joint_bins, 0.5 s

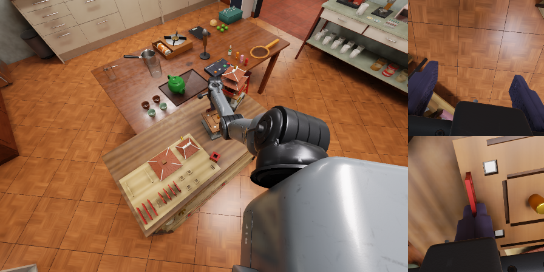R joints 14 29 65 49 12 -81 64, 238 -765 929, -1 0 -100, -58 81 0, 4. L joints -1 -4 43 111 -7 -108 -36, 320 480 1028, 0 0 -100, 0 -100 0, 94. Torso joints 655. Base. Head -80 60. Camera 172 -65 1772, 9 -49 -87, -98 -18 0

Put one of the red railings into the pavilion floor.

129 129 129 124 127 130 128 53 128 128 128 128 128 128 128 255 128 128 128 128 128 128
